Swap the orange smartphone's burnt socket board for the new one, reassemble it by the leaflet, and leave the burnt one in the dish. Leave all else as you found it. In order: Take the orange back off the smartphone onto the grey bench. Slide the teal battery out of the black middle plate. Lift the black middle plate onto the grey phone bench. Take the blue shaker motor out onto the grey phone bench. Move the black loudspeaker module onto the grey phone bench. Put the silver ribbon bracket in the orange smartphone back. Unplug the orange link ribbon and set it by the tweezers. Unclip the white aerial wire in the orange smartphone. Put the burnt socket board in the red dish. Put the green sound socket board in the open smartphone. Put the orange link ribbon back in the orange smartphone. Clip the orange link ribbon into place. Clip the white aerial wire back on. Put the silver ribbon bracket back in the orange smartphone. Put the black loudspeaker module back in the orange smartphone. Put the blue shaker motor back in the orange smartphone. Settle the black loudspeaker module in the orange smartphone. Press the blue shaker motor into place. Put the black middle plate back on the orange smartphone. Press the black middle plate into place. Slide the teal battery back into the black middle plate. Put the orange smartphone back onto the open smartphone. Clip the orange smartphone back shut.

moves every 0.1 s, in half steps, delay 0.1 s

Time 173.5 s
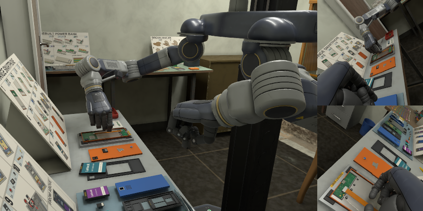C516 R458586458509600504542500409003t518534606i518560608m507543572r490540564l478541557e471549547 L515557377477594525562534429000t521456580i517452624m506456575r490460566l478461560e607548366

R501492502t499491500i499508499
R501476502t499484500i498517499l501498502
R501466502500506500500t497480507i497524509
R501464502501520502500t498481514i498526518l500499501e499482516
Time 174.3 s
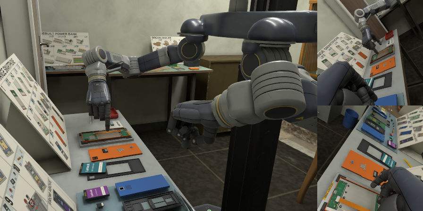C516 R458578459508600503516501401051t517502623i515593625m507543574r490540566l478539560e471545553 L515557377477594525562534429000t521456580i517452624m506456575r490460566l478461560e607548366

R501496502501566504500
R501496502501566504500t499499500
R502498503502566503500e497488502
R502500503499566503500
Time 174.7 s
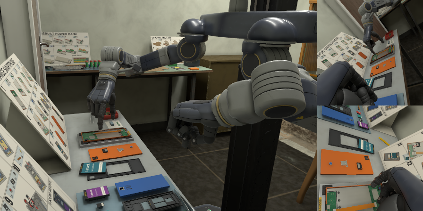C516 R458577459505600501467502406054t516500624i515594625m507543574r490540566l479539560e474545558 L515557377477594525562534429000t521456580i517452624m506456575r490460566l478461560e607548366

R504502502501566504500
R504502502502566503500
R501500502502566503500e477496453
R501502502501566504500
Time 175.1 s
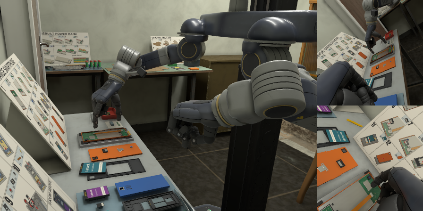C516 R459577459502600500425502433055t515499624i515594625m507543574r490540566l479539560e471544554 L515557377477594525562534429000t521456580i517452624m506456575r490460566l478461560e607548366

R501508502501552504500
R504520502501524502500
R502520503
hold
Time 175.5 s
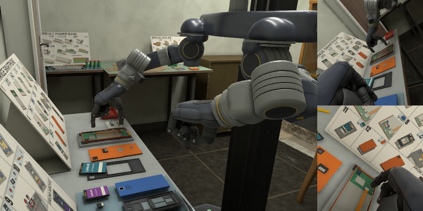C516 R459579459500600500407500463055t515499624i515594625m507543574r490540566l479539560e469545545 L515557377477594525562534429000t521456580i517452624m506456575r490460566l478461560e607548366

hold
hold
R501504502489502495500e508508519
R499510503481504494500
